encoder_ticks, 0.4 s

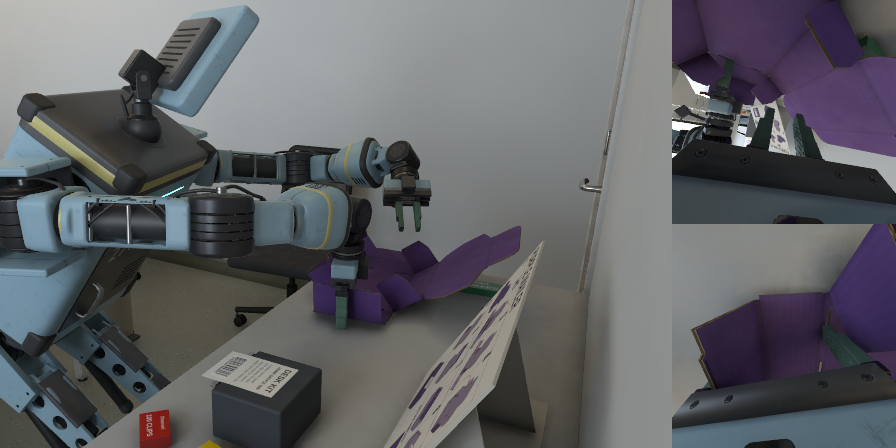R joints 128 6 -100 74 -83 80 -117, 559 18 14, 0 2 -100, -7 100 2, 103. L joints 111 44 -62 67 119 -74 -60, 665 230 143, 18 -78 -60, 98 21 2, 27. Torso joints 309. Base. Camera 733 -1002 510, -18 94 -29, 98 20 4
3501,2114,905,2889,1108,2961,718,103,3311,2549,1341,2815,3399,1204,1369,27,309,0,0,2048

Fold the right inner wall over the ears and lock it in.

3495,2106,897,2881,1103,2962,718,104,3373,2567,1296,2713,3360,988,1205,67,309,0,0,2048
